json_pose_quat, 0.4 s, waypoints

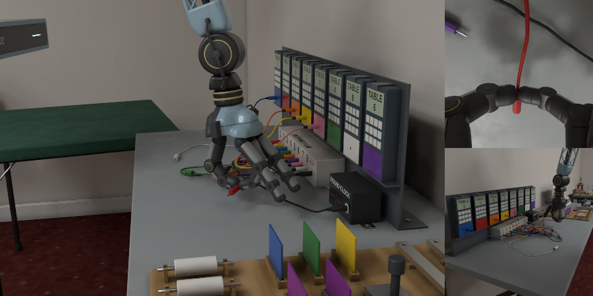R 692 -174 41, 11 -6 -99, 84 -53 13, 0, tips 0 -14 157, 30 108 170, 0 9 160, -30 107 170. Base. Camera 704 -1193 411, -5 96 -27, 100 4 -3
{"arm": {"position": [0.692, -0.174, 0.041], "rotation": [0.055, 0.874, 0.482, 0.034], "gripper": 0.000, "thumb": [0.000, -0.014, 0.157], "index": [0.030, 0.108, 0.170], "middle": [0.000, 0.009, 0.160], "ring": [-0.030, 0.107, 0.170]}, "base": [0.000, 0.000, 0.000]}

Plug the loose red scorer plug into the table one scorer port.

{"arm": {"position": [0.693, -0.173, 0.044], "rotation": [0.063, 0.873, 0.482, 0.035], "thumb": [0.000, -0.005, 0.152], "index": [0.030, 0.101, 0.174], "middle": [0.000, -0.006, 0.151], "ring": [-0.030, 0.101, 0.174]}}
